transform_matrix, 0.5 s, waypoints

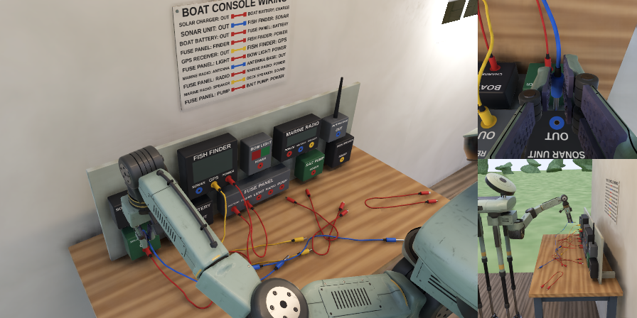R 705 404 190, 24 -1 -97, 0 100 -1, 12. Base. Camera 52 596 853, 67 -48 -56, -58 -82 1
matrix: -0.970 0.000 0.241 0.705 -0.001 1.000 -0.006 0.404 -0.241 -0.006 -0.970 0.190; gripper: 0.012
base: 0.000 0.000 0.000

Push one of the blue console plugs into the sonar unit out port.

matrix: -0.967 -0.002 0.253 0.728 -0.002 1.000 0.001 0.404 -0.253 0.000 -0.967 0.187; gripper: 0.000
